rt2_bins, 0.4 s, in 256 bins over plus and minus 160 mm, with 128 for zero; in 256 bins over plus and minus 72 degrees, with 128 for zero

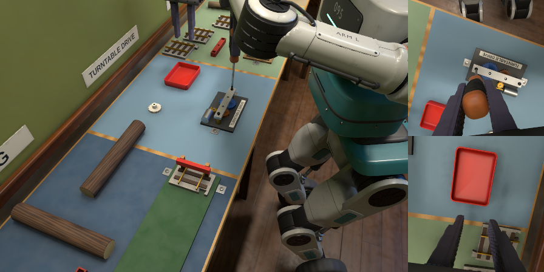R 500 -320 929, 0 0 -100, 92 -40 0, 40. L 351 -127 991, 0 0 -100, -7 100 0, 29. Base. Camera 450 640 1455, -1 -68 -73, -100 3 -2

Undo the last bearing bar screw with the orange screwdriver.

0 128 128 128 128 128 128 175 128 128 128 128 128 215 255 128 128 128
